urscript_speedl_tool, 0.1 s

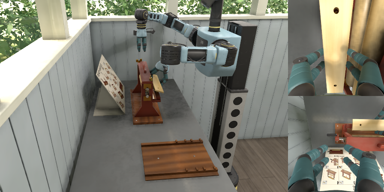R -18 385 1532, 0 100 0, 12 0 -99, 38, tips 18 -27 131, 19 27 131, -19 27 131, -19 -27 131. L 75 539 1316, -37 93 -4, -92 -37 -9, 51, tips 18 32 131, 19 -34 131, -19 -34 131, -19 32 131. Base. Camera 705, 0 44 90, 100 0 0

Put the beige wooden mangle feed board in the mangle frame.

speedl(in_tool([0.000, 0.000, 0.000, 0.00, 0.00, 0.00]), a=5) # right
rq_move(170) # right
set_thumb([0.000, 0.000, 0.000]) # right
set_index([0.000, 0.000, 0.000]) # right
set_middle([0.000, 0.000, 0.000]) # right
set_ring([0.000, 0.000, 0.000]) # right
speedl(in_tool([0.002, 0.001, 0.009, -0.16, -0.02, -0.01]), a=5) # left
rq_move(174) # left
set_thumb([0.000, 0.000, 0.000]) # left
set_index([0.000, 0.000, 0.000]) # left
set_middle([0.000, 0.000, 0.000]) # left
set_ring([0.000, 0.000, 0.000]) # left
set_base([0.000, 0.000, 0.00])
